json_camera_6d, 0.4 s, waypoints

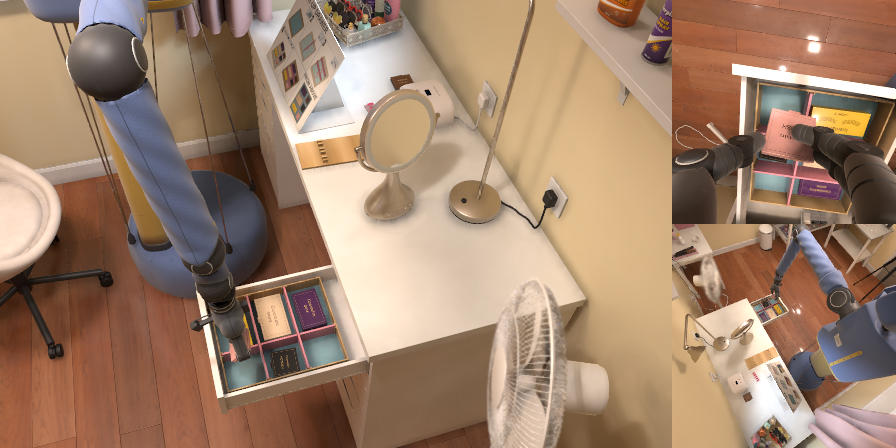R -233 287 1571, 9 62 78, -37 -70 61, 44, tips 0 -34 175, 15 18 174, -15 47 178. Base. Camera 1558, 2 -63 -77
{"arm": {"position": [-0.233, 0.287, 1.571], "rotation": [-0.925, 0.342, -0.164, -0.368, -0.705, 0.607], "gripper": 0.044, "thumb": [0.000, -0.034, 0.175], "index": [0.015, 0.018, 0.174], "middle": [-0.015, 0.047, 0.178]}, "base": [0.000, 0.000, 0.000]}

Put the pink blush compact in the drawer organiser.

{"arm": {"position": [-0.242, 0.322, 1.580], "rotation": [-0.885, 0.415, -0.212, -0.456, -0.678, 0.576], "gripper": 0.029, "thumb": [0.000, -0.015, 0.170], "index": [0.015, 0.018, 0.174], "middle": [-0.015, 0.019, 0.173]}, "base": [0.000, 0.000, 0.000]}
